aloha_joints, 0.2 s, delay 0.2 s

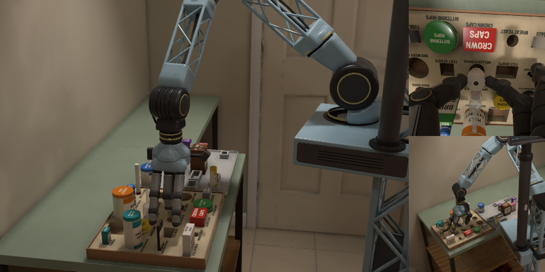R joints -7 45 48 119 -53 41 -13, 455 401 85, 0 -1 -100, -24 97 -1, 29, tips 0 -28 175, 30 100 175, 0 23 177, -30 99 175. Torso joints 517. Camera -118 1474 717, 38 -86 -34, -91 -40 -1
[-0.127, 0.780, 0.843, 2.074, -0.923, 0.724, -0.232, 0.19, 0.000, -0.028, 0.175, 0.030, 0.100, 0.175, 0.000, 0.023, 0.177, -0.030, 0.099, 0.175, 0.517]

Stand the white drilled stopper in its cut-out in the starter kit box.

[-0.130, 0.783, 0.836, 2.078, -0.932, 0.713, -0.227, 0.09, 0.000, -0.021, 0.173, 0.030, 0.100, 0.175, 0.000, 0.011, 0.173, -0.030, 0.099, 0.175, 0.517]
